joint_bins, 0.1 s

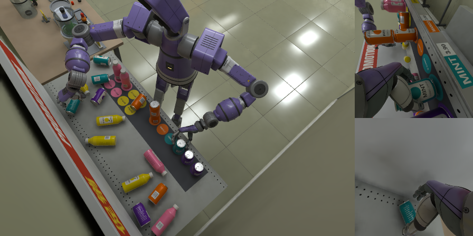R joints 74 64 -65 103 45 -93 76, 471 -390 134, -13 -4 -99, 70 -71 -6, 78, tips 15 0 124, 21 93 126, 4 93 126, -13 94 121. L joints 1 77 -26 122 35 -4 -46, 405 245 64, 85 4 -53, -5 100 -1, 51, tips 17 -12 125, 22 -78 125, 4 -78 126, -12 -78 121. Torso joints 530. Base. Camera 785 315 1214, -41 -12 -90, -42 91 7

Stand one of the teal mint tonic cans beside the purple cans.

134 124 123 116 132 121 132 208 128 128 128 128 128 128 128 128 128 128 128 128 129 127 126 127 128 129 127 95 128 128 128 128 128 128 128 128 128 128 128 128 127 128 128 128
